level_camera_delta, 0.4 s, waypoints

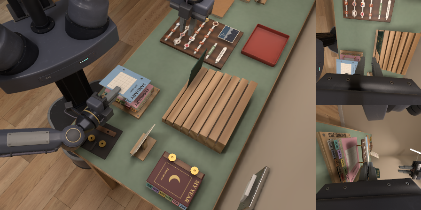R -149 743 473, 53 13 84, 4 -99 13, 2. L 83 566 585, -4 100 3, 85 5 -53, 18. Base. Camera 1654, -1 87 49, 100 1 0

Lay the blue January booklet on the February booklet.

R499516500502500504498 L509499511497500495500 B500500500
